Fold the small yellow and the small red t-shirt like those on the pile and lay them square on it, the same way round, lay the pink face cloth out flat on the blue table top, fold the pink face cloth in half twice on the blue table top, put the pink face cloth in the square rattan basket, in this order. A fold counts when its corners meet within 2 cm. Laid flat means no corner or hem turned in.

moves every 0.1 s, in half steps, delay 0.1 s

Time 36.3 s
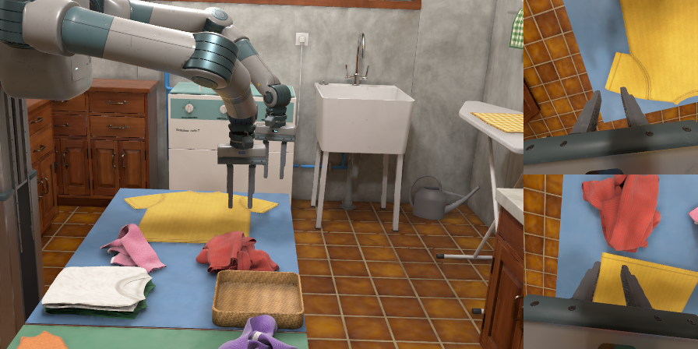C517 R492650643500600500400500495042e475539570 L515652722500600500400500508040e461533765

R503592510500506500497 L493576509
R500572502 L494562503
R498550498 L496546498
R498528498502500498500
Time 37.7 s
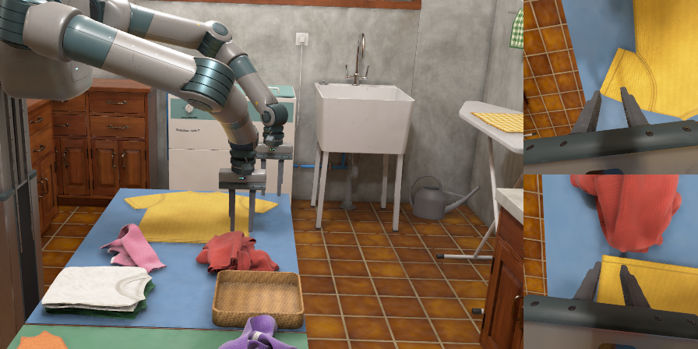C517 R492667645500600500400500500039e473553576 L514667724500600500400500500040e461544763

hold
hold
R498500498 L498500498
R498504498 L498504498
R498514498 L498512498
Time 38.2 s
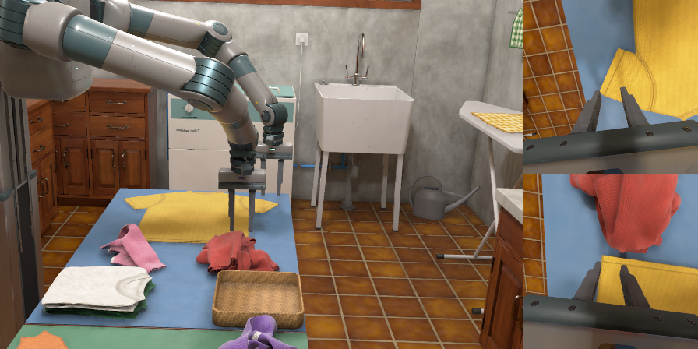C517 R492667645500600500400500500039e473553576 L514667724500600500400500500040e461544763

R498522498 L498522498
R498532498 L498530498
R498536498 L498536498
R498534496e495524515 L500532498
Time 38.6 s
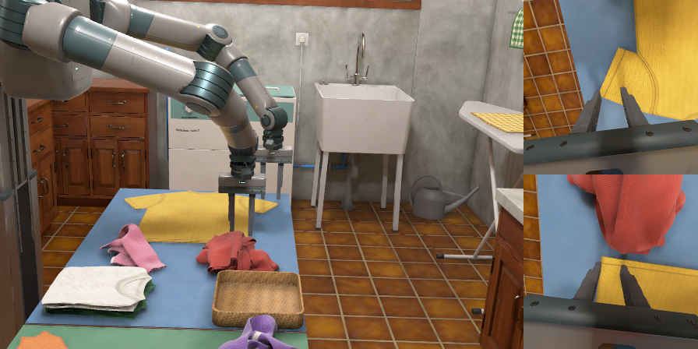C517 R492670645500600500400500500039e472555577 L514671724500600500400500500040e461546762

R496530496e497518514 L498528498
R498522496e497514512 L498520498e506518481
R498514498e497512508 L498512498
L498506498
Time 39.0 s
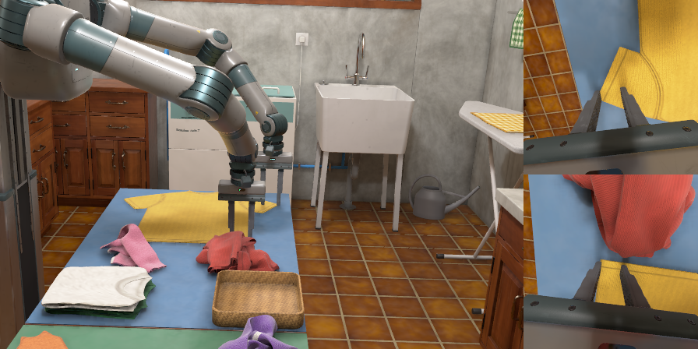C517 R492675645500600500400500500040e471558579 L514675724500600500400500500040e461550760

hold
hold
hold
R496502498 L494502499
R492502499500500500495 L492502499500500500493
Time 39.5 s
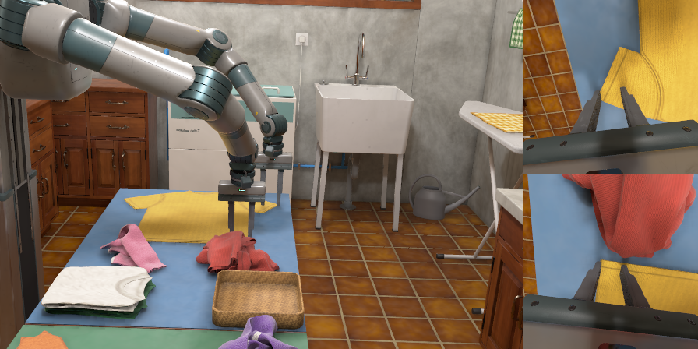C517 R492675645500600500400500500039e471558579 L514675724500600500400500500040e461550759

R490502499 L488500499
R488502497500500498493 L486500499500500500490
R486502497 L486502499
R486502497500500500494 L486502499502500500492
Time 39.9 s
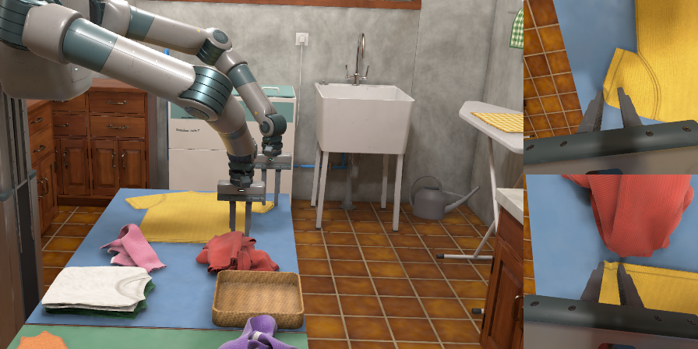C517 R491675645500600500400500500027e471558579 L514675724500600500400500500029e461550760

R486502497 L484502500
R486502497500500500493 L484502500500500500494
R484502498 L484502500
R484502498 L484502500500500500497
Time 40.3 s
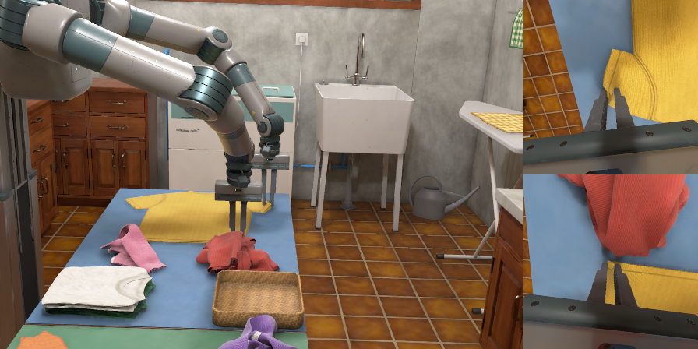C517 R490675645500600500400500500014e471558578 L512675724500600500400500500015e461549761

L486502499
hold
hold
R496502496500500500493 L494502499500500502494
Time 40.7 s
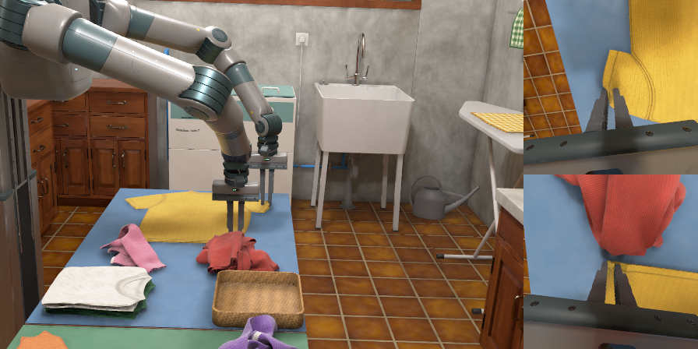C517 R488675645501600500400501500014e471558578 L511675724501600500400501500012e460549762

R496502496500500500493 L494502499500500502494
hold
hold
hold
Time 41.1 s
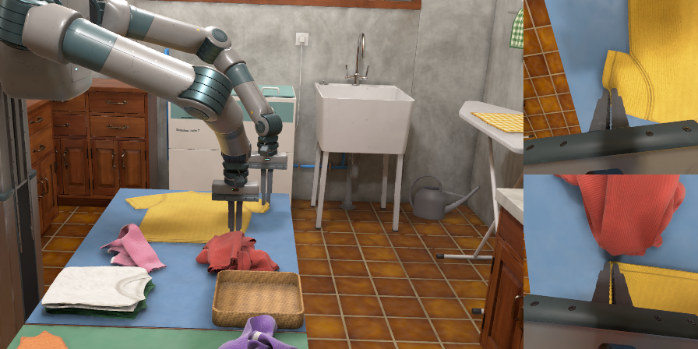C517 R488675645501600500400501499005e471558578 L510675724500600500400500500005e460549761

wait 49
R498500496 L494494499
R496498496 L494486499500500498500e493504511
R496492496500500496500 L492468499498502496500e485496528
R494488497499500492500 L488452499497502494500e482484538
R492482497499500490500 L480440500495502492500
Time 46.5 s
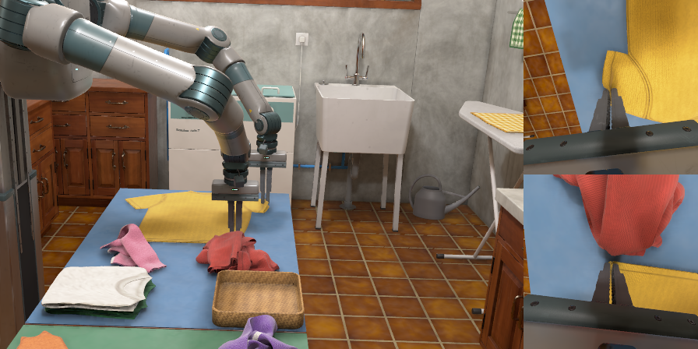C517 R488675645501600500400501500005e471558578 L510673724501600499400501500005e459548763

R490480499501500488500 L474436499493502491500
R490480499501500488500 L468436497493502491500
R488480499501500486500 L460438498493502491500
R488482497500500484500 L452442499493502489500
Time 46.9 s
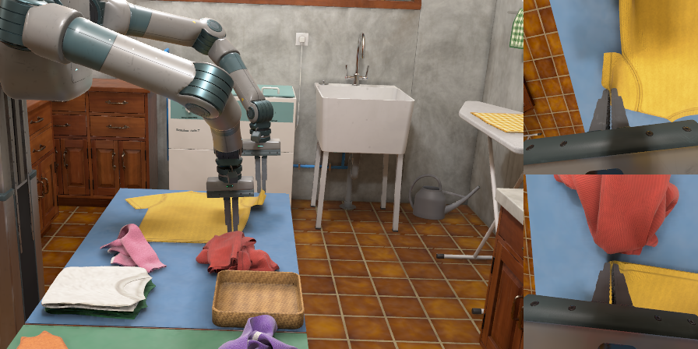C517 R487672645508600500400508500005e472556576 L506663724506600496400506501005e455542772

R486482497500500482500 L446446499491502489500
R482484498500500482500 L440450498489502487500
R480484498500500482500 L433456497489502487500
R478486498500500480500 L429460497488502485500
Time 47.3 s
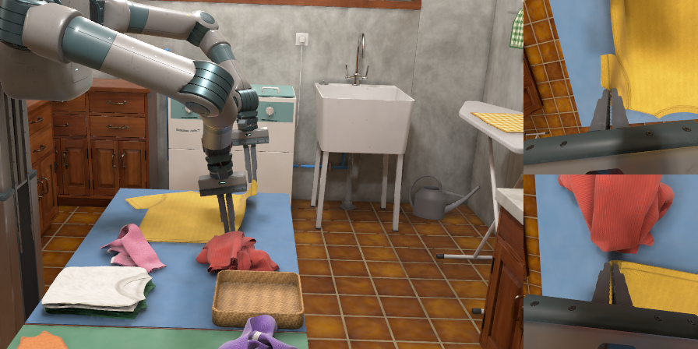C517 R485669645517599500401517499005e472555575 L498655724513599491401513502005e448537782

R478486498500500480500e498504504 L425466495488504485500e436492559
R478488498500500478500e499508506 L423472496488504485500e431498557
R478488498500500478500e497512508 L419478496488504485500e427506556
R478492498500500478500e495520509 L419484498488504483500e421514554
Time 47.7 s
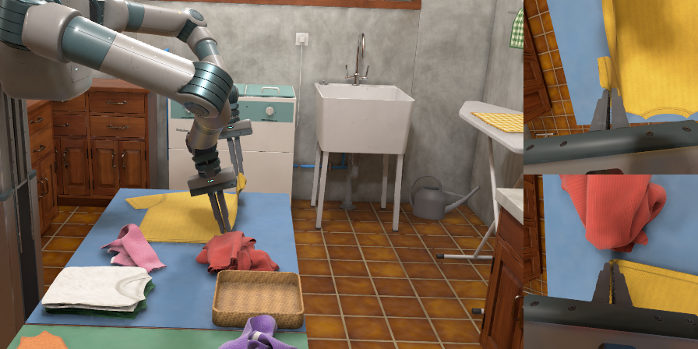C517 R481668645528596500404528499005e472555575 L486650724520597485402521503004e437536792

R478492498500500476500e493522509 L419490498486504483500e419518554
R478496498500500476500e493526511 L419498498486504483500
R476498498500500478500 L419504496486502483500
R478500498500500478500 L421510496488502483500e409542539
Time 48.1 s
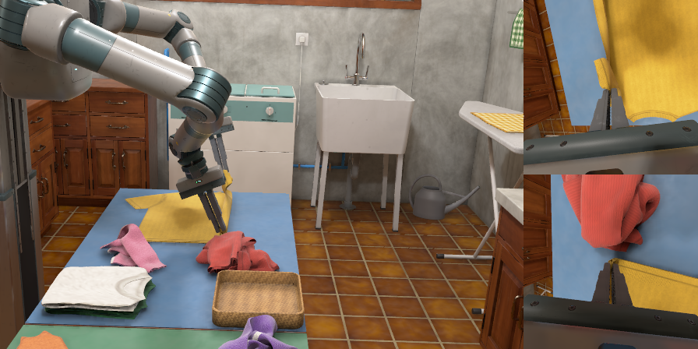C517 R478667645539592499408539499005e471559576 L474649724529593478405530503004e424538801

R480500500502500478500 L423516496488502485500
R480502500502500478500 L427524497488504485500
R480504500500500480500 L434528499488504485500
R484504498500500484500 L447526497e433538517
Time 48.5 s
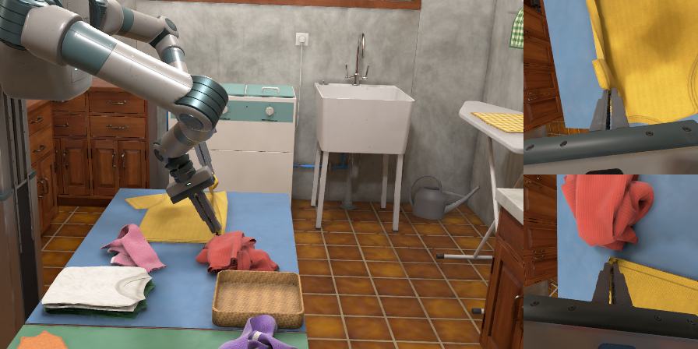C517 R475667645549587500413549499005e469564578 L464652724535589473407537502004e411544807

R488504497501500488500 L462522498493502491500e439538512
R492502499501500490500 L470518497495502492500e442540508
R492502499499500492500 L476518496495502494500e442542506
R492502499499500492500 L478518498495500494500e438544504
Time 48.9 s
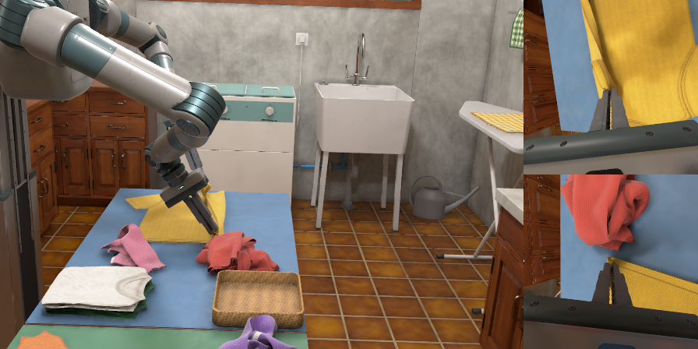C517 R473668645556583500417556500005e468568579 L456656724540586468410543501004e400550809

R494504499 L478520498495500494500e436546500
R494504499501502494500 L478520502497500494500e434546499
R496504498501502492500 L480522500497500494500e433548497
R494506499501500492500 L480524500497500494500e433548495
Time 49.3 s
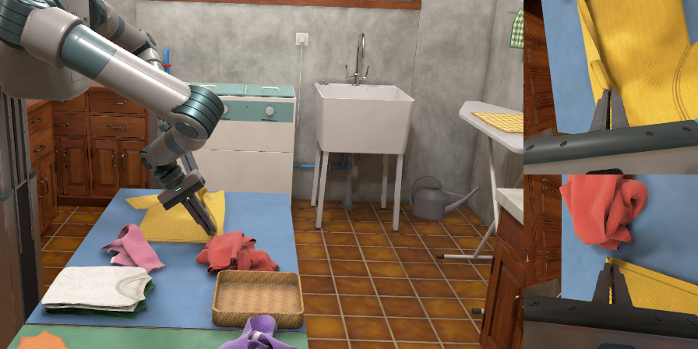C517 R472669645558581500419558500005e467570581 L453659724542584466411545501004e391557809

R492508499499500492500e500504522 L480532500495502492500e431552489
R492510497499500492500e506492538 L480540500495502492500e426558485
R494510499499500492500e509486545 L482544502497500492500e432556481
R496510498499500492500e508486543 L486542501497500494500e444550482
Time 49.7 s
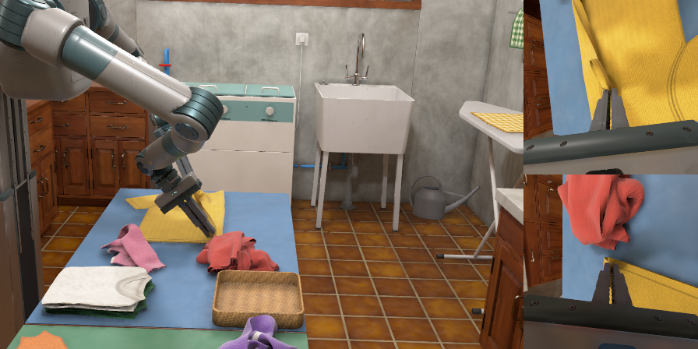C517 R472670645562579500421562500005e466571583 L450665724544582463412548501004e380565808

R498508498e505490534 L490534501e460540484
Re504494524 L494526499498500496500e473530487
R498502498500500498500 Le483518492
R498500498
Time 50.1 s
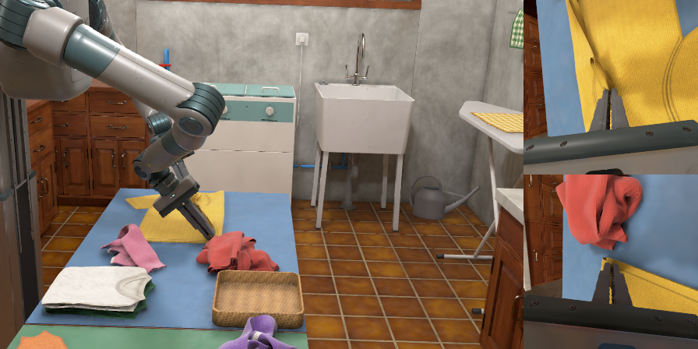C517 R471672645564577500423564499005e467570589 L449671724546580462413550500004e372572806

L498502498
hold
hold
hold
hold
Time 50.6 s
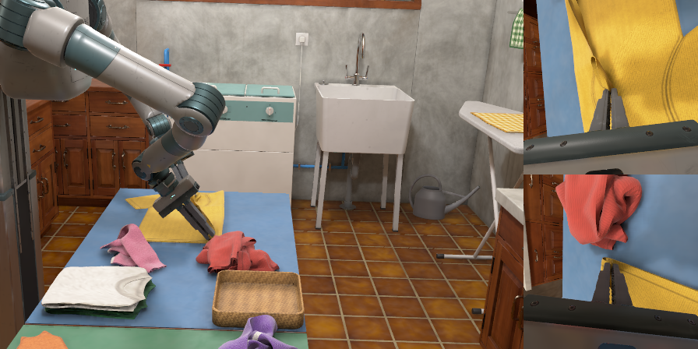C517 R471672645564577500423564499005e467570590 L449671724547580462414550500004e371573805

L500498500
L502498500e498506496
R500498498 L506498501e496508496
L510498503e497510494
R502498498 L517498504e502508496
R502498498 L519498504e504508496
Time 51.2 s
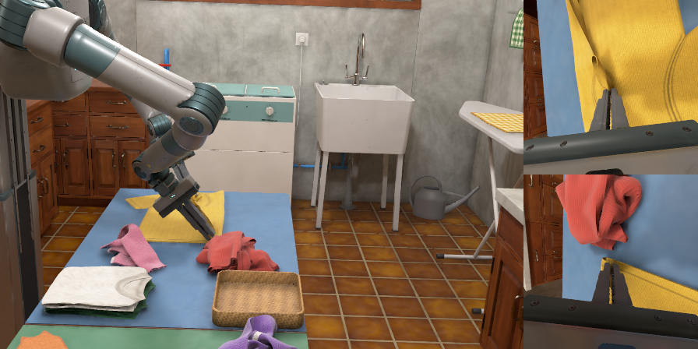C517 R471672645564577500423564499005e467570590 L450671724546580462413550500004e370574805

R504500498 L522496504e506510495
L521498504e506510495
R502498500 L519498504
R502498500 L516498502
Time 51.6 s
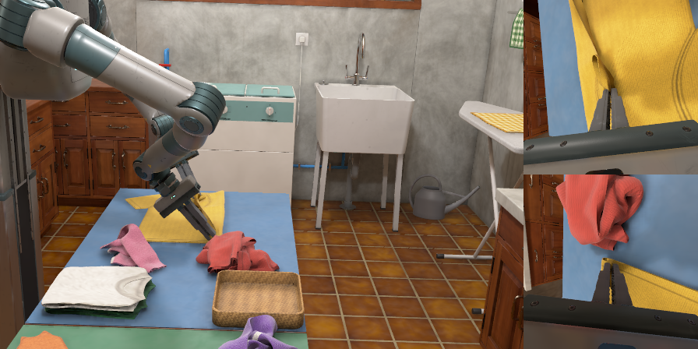C517 R472672645564577500423564499005e467569590 L453671725546580462413550500004e371575804

L512498503
hold
R500498498
hold
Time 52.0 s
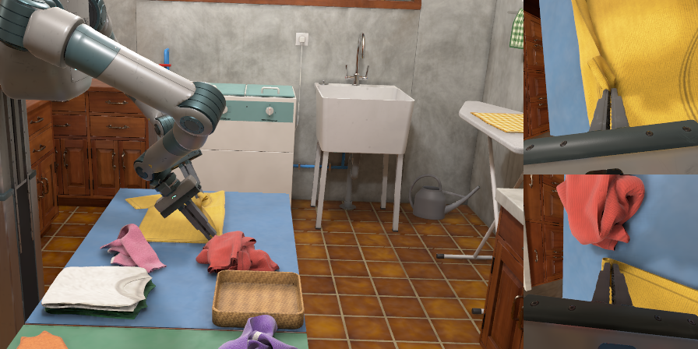C517 R472672645564577500423564499005e468569590 L456671726546580462413550500004e372576804

hold
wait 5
L502492498502500502500
L506486497
L514472497503498506500
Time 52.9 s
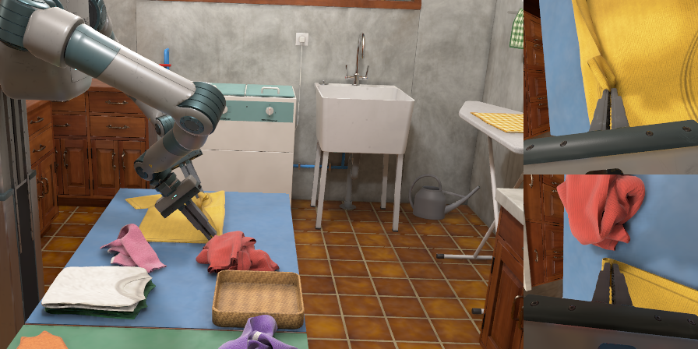C517 R473672645564577500423564499005e468569590 L456671726546580463413550500004e372575804

L522460496505498510500
L530448497505498514500
L534440497508498515500
L538434496508498515500
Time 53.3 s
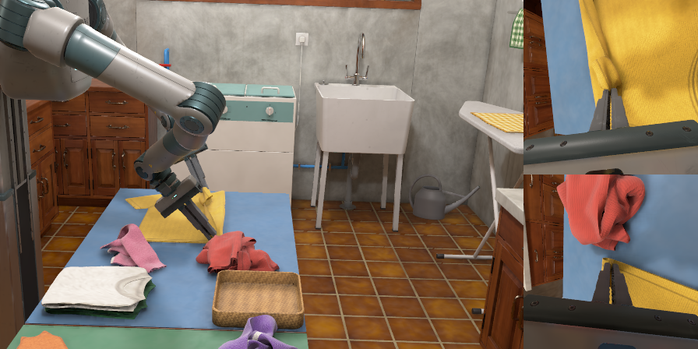C517 R473672645564577500423564499005e468569590 L460665726542583465411545500004e376574804

L538430496508498517500
L540430496508498517500
L538430496508496517500
L540430494508496517500
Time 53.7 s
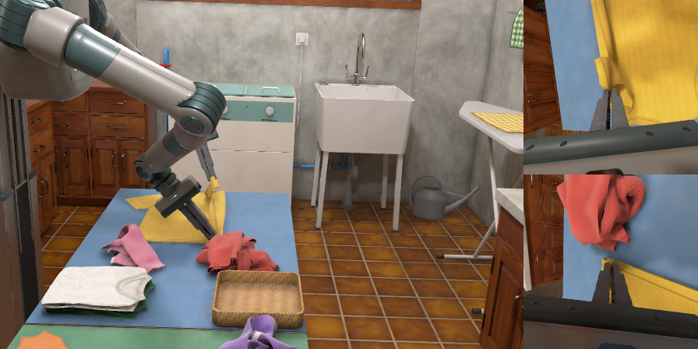C517 R473672645564576500424564499005e468569590 L466655726535588469407537500004e384571805

L540432496508498517500
L542444496506498516500
L546462495505498512500
L552490497503498508500
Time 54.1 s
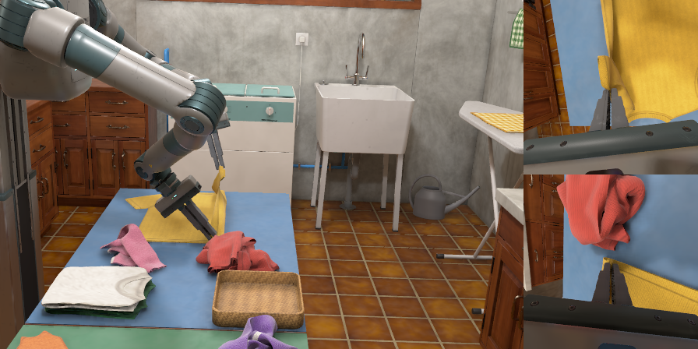C517 R473672645564577500423564499005e468569590 L473645725527592473404529500004e394571803

L556516496
L552530497
L546532497
L534524497
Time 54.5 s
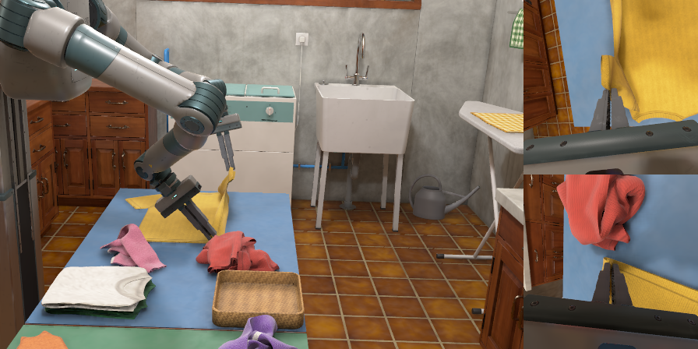C517 R473672645564577500423564499005e468569590 L482647725525593474403526500004e401575799

L522516498
hold
L504502498
hold
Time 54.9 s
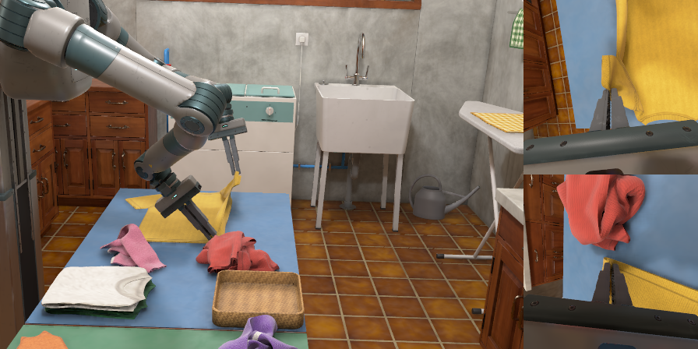C517 R473672645564577500423564499005e468569590 L486650725525593474403526500004e403578796

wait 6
L494502499
L486506499500500498500
L474512499499502494500
L460518498497502492500
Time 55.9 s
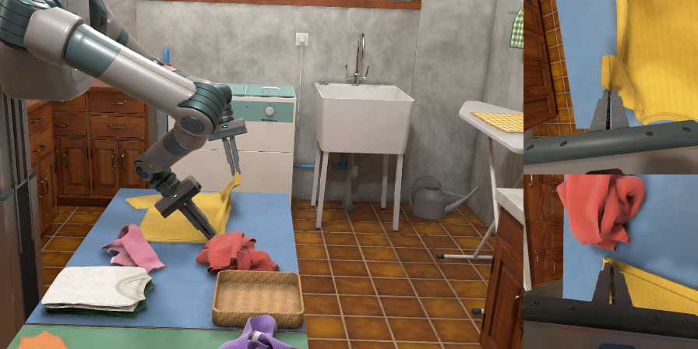C517 R473672645564577500423564499005e468569590 L485651725525593474404526500004e403578796

L447526497495502490500
L440532498495502488500
L434536499495502486500
L431536497494502484500
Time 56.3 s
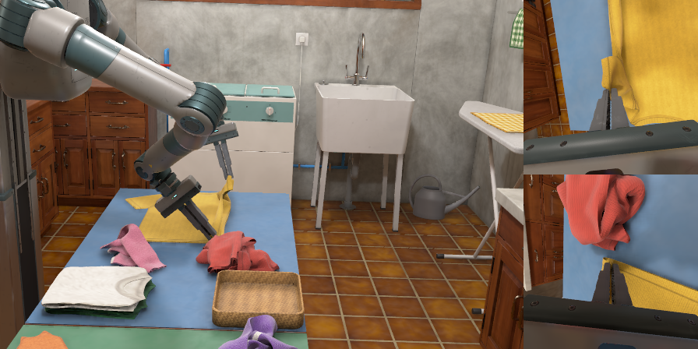C517 R473672645564577500423564499005e468569590 L478655725530591472405531500004e396577799

L431536497492502485500
L431536497493504487500
L432536499493504487500
L431536497495504486500
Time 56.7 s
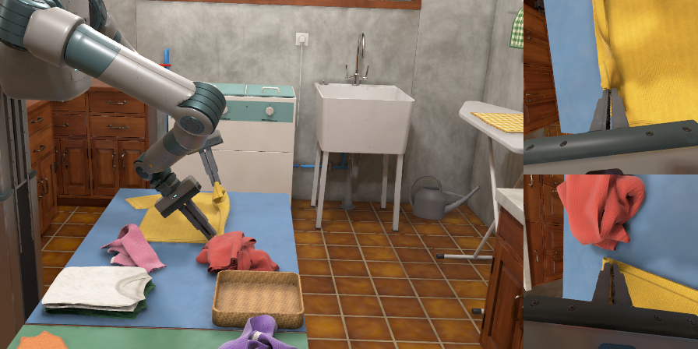C517 R473672645564577500423564499005e468569590 L468661725536588468408538500004e385576802

L431536497495502486500
L432534499495502486500
L438530498495502486500
L447526497495502488500
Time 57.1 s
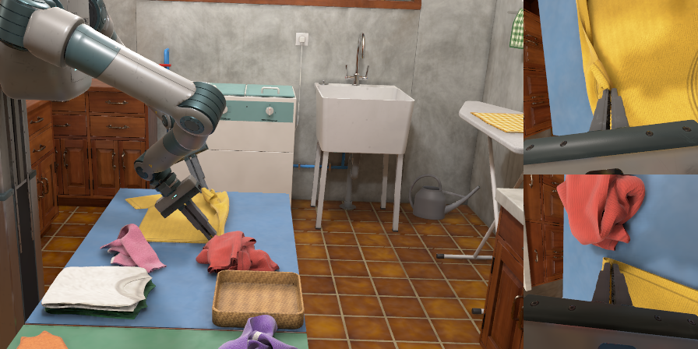C517 R473672645564577500423564499005e468569590 L458667725542584465411545500004e375575804

L462520498e457508494
L474512497497502494500e465510493
L484506498
hold
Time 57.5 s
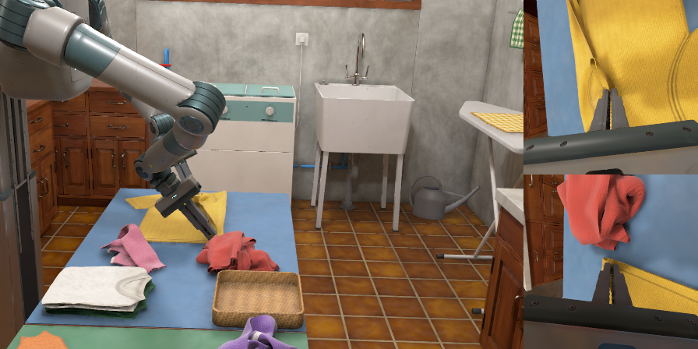C517 R473672645564577500423564499005e467569590 L451671725546581462413549500004e368576803

hold
hold
hold
R502496498 L502496500
R506492497502500500510 L506494499500500500510e500506496
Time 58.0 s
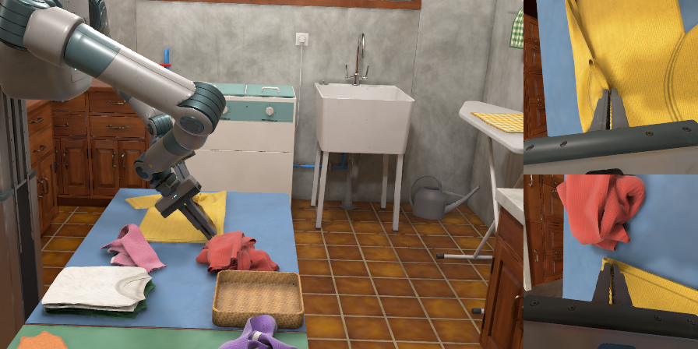C517 R473672645564577500423564499005e467569590 L450671725546580462413550500004e366577803

R508490497 L510492499e502506496
R510488499500500500511 L512490497500500500509e506504497
R510488499500500500500 L512490497e510502499
R508488499500500500510 L512490499502500500510e510500501
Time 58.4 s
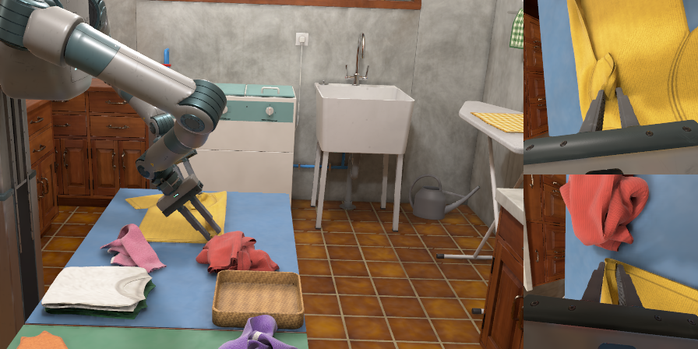C517 R474671645564577500423564500024e468568589 L452670725546580462413550500024e366577803

R502490500 L502492498e506498501
R492492499 L492492499e496496502
R476492498 L476490498e478496502
R462492498 L462490498e460498500
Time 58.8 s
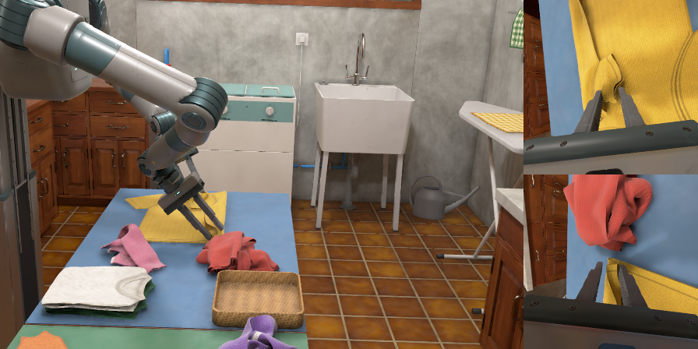C517 R474669645564577500423564500034e469566589 L452669725546580463413550500034e367577803

R452490499 L452488499e447498497
R448490499 L447488497e441500494
R446490499 L447488497e437498494
R447492497 L447488497e437500492
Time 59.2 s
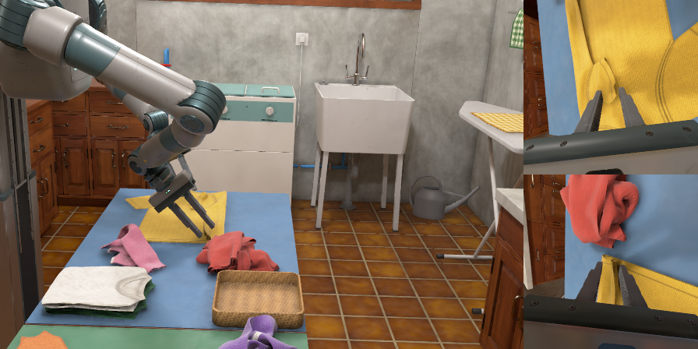C517 R467668645564577500423564500034e468568590 L445668725546580463413550500034e360576803

R458494498 L458490498e447500491
R470494497 L468492499e459500492
R482496498
hold
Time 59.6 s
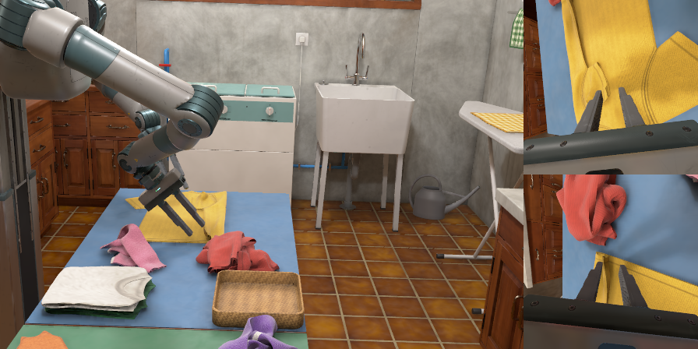C517 R461667645564577500423564500034e466571591 L439666725546580463413550500034e351576801

hold
hold
R490498499500500504500 L490498499502498502500
R480496498501500508500 L480496498505498506500e485508491
R462494498500500518500 L460496498509496513500e475514486
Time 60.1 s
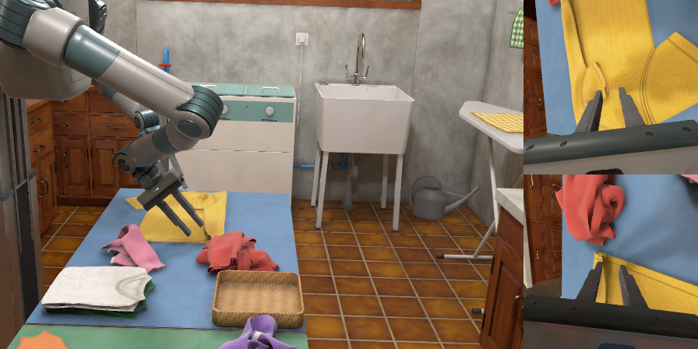C517 R460667645564577500423564500034e466572592 L438666725546581463413550500034e349576801

R443492498501500528500 L443492496514496521500e475514486
R426490499500500536500 L423492496521494528500e481514488
R413490499500500544500 L411488497524494534500e491516487
R405488499501500548500e510476481 L401488498526492536500e497518486
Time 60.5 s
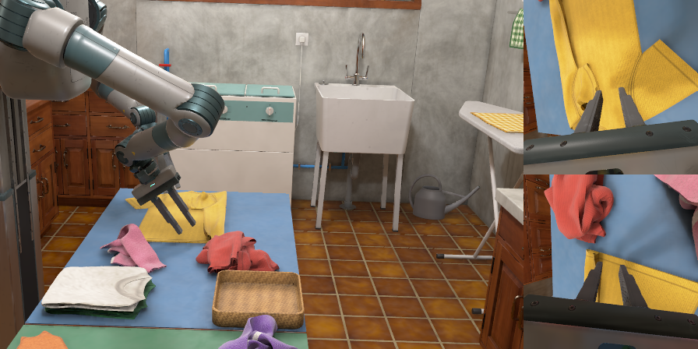C517 R453666645554584500416554500034e467570589 L431666725539587469409541501034e345578799

R401486500501500550497 L397488498528492537500e500528482
R400484500501500550500 L395488498528492539500
R399484498499500552500 L397486498528494539500
R399488498499500552500 L399490498528494539500
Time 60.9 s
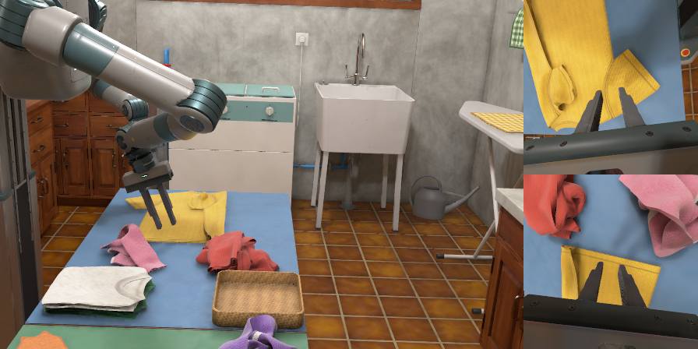C517 R438665645530595500405530500031e468567586 L415664725522596483403523502034e344582796

R407494499499500548500 L405496497528494537500
R428514499500500536500e496508484 L429516497521496528500
R454534501500500522500e491520493 L455536496
R476542498e490524497 L478544498
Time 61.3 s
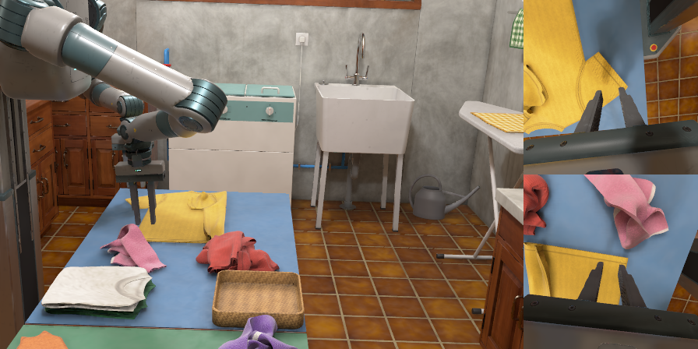C517 R425663645507600499400507500031e468566583 L402663724505600496400505501034e345589791

R490540499e490522497 L490540499
R496536498e490520497 L496534498
R500534498 L498532498
R500534496 L498532498
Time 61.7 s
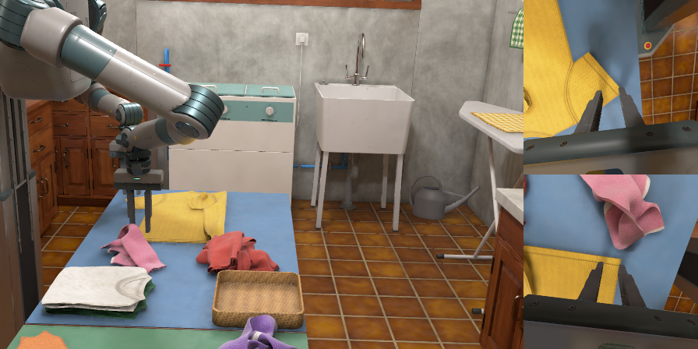C517 R421670645500600499400500500031e467570582 L399670724500600500400500500034e344592788

R500530496e484528485 L500530498
R498520496 L500520498
hold
hold
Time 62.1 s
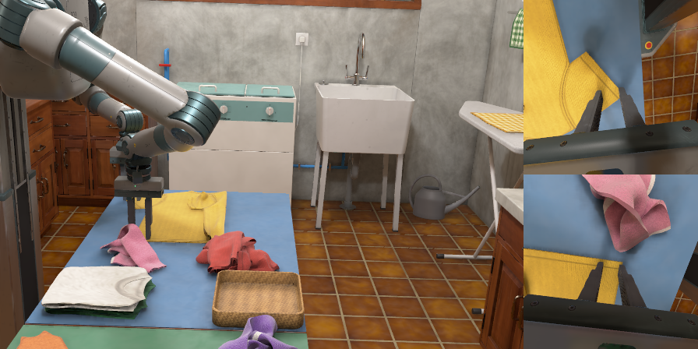C517 R421675645500600499400500500031e465574581 L399675724500600500400500500034e344593787

hold
R502502498 L502504498
R504502498500500500495 L506502499500500500494
R508502497 L508502499
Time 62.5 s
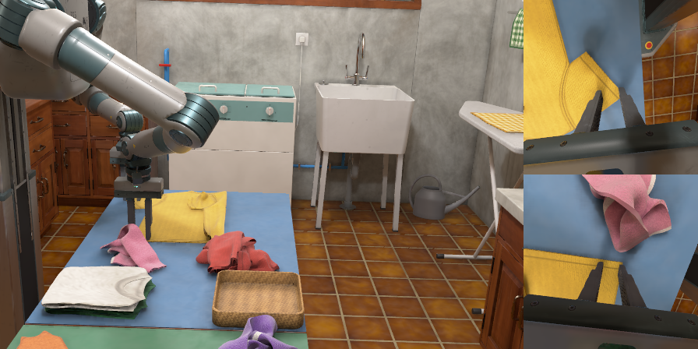C517 R421675645501600499400501500031e464574581 L399675724500600500400500500034e344593787

R510502499500500500494 L510502499500500500493
R510502499 L512502499
R510502499500500500494 L510502499500498498494
R512502499 L512502499
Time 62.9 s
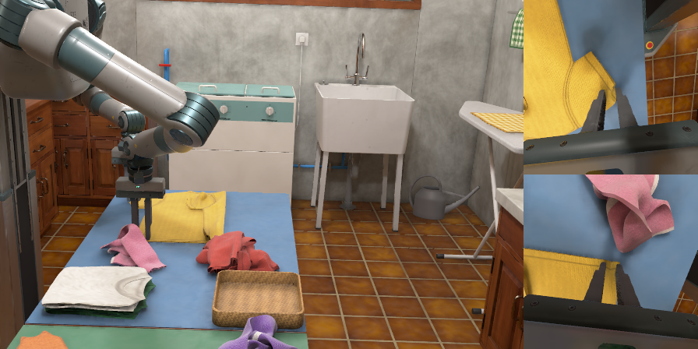C517 R423675645501600499400501500014e465574581 L400675724500600500400500500014e345594787

R512502497 L510502499500500500497
R510502497 L510502499
hold
hold
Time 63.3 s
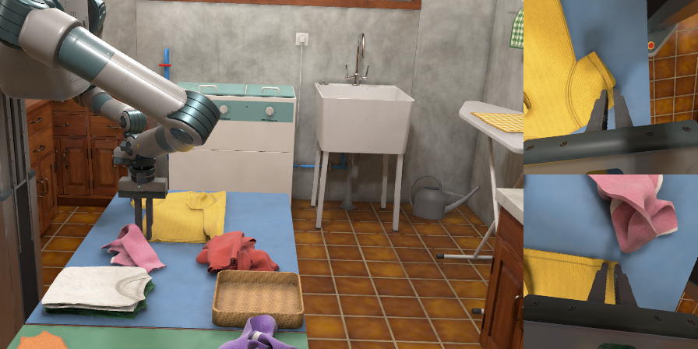C517 R424675645500600499400500499014e465573580 L402675724500600499400500500012e346594787

R502502498500500500493 L500502498502500500494
R502502498500500500493 L500502498502500498494
R500502498500500500495
hold
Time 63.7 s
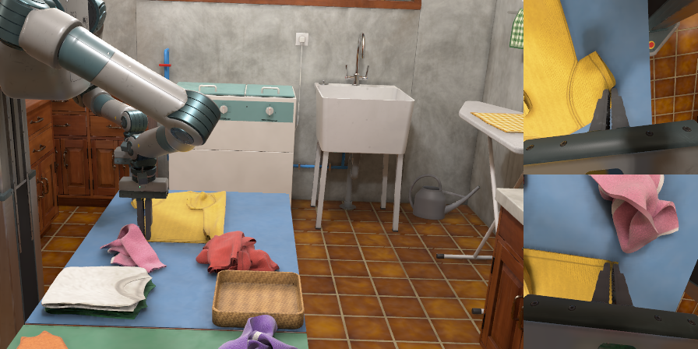C517 R424675645500600499400500500006e465573580 L402675724500600500400500500005e346595786

L498502498500498500500
hold
hold
R500502498502500500490 L498502498500500500500
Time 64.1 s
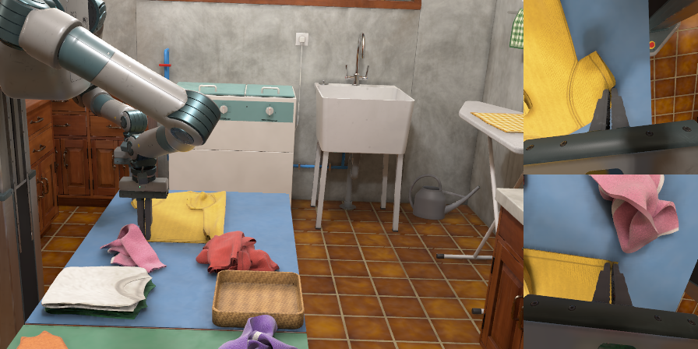C517 R424675645500600499400500500005e465573580 L402675724500600500400500500005e346595786

hold
hold
hold
hold
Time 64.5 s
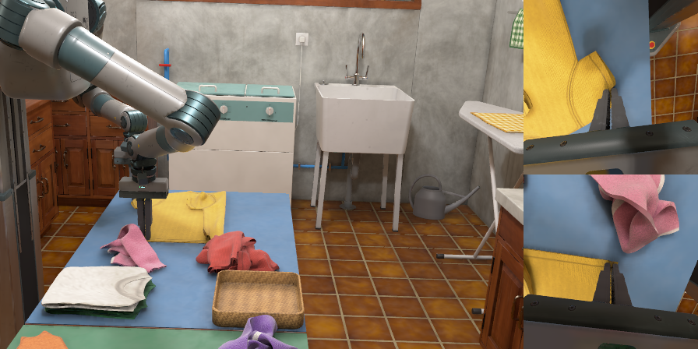C517 R425675645500600500400500500004e465573579 L402675724500600500400500500005e346595786

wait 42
L502500500
R502500498498500502500 L508494499500500502500
R506496497499500506500 L518484498501500506500
R510492499499500510500 L528474499501500508500
R514488499499500514500 L538462498499500512500
